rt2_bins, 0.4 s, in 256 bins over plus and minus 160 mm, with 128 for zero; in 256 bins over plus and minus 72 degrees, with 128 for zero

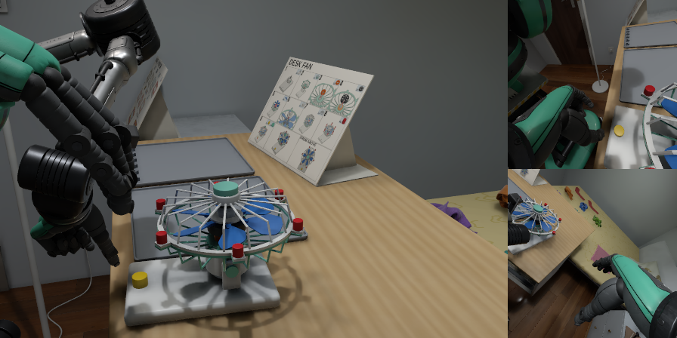R 419 -239 321, 0 0 -100, 91 42 0, 96, tips 15 -12 123, 21 106 124, 4 106 125, -13 107 122, -28 104 102. L 333 95 90, 26 30 -92, 77 -64 1, 31, tips 15 -15 125, 15 -79 126, 7 -43 74, -10 -41 65, -21 -40 59. Base. Camera 574 -510 442, -2 94 -34, 100 2 -1

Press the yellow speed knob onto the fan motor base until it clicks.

0 128 128 128 128 128 128 0 128 128 128 128 128 128 128 128 128 128 128 128 128 128 128 87 121 157 128 128 128 145 128 128 128 128 128 128 128 128 128 128 128 128 128 128 128 128 128 128
